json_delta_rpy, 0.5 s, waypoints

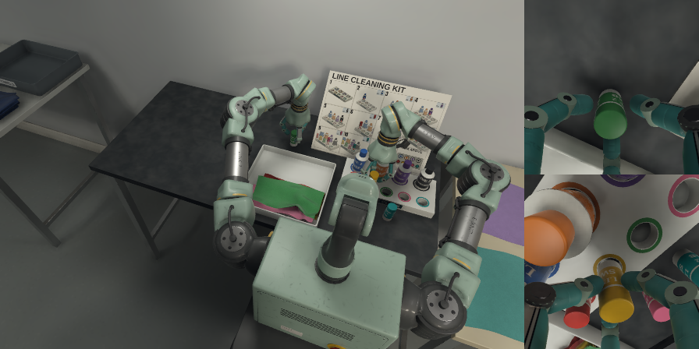R 521 -71 84, -12 0 -99, -96 -24 12, 23, tips 0 -17 145, 18 8 146, -19 9 146. L 659 244 57, 13 5 -99, 85 -52 8, 41, tips 0 29 146, 25 -15 146, -25 -14 146. Base. Camera -291 33 946, 61 22 -76, 35 -94 0

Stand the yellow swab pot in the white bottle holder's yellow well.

{"right": {"position": {"x": -0.1, "y": 0.3, "z": 0.1}, "rotation": {"roll": -0.2, "pitch": 2.0, "yaw": -0.1}, "grip": 0.06, "thumb": {"thumb_x": 0.0, "thumb_y": 13.8, "thumb_z": -6.9}, "index": {"index_x": -24.9, "index_y": -10.3, "index_z": -14.0}, "middle": {"middle_x": 25.0, "middle_y": -11.3, "middle_z": -14.0}}, "left": {"position": {"x": -0.1, "y": 0.1, "z": 0.1}, "thumb": {"thumb_x": 0.0, "thumb_y": 0.1, "thumb_z": 0.0}, "index": {"index_x": 0.6, "index_y": -0.7, "index_z": 0.0}, "middle": {"middle_x": -0.1, "middle_y": -0.1, "middle_z": -0.1}}, "base": {"forward": 0.0, "left": 0.1, "turn_left": 0.0}}
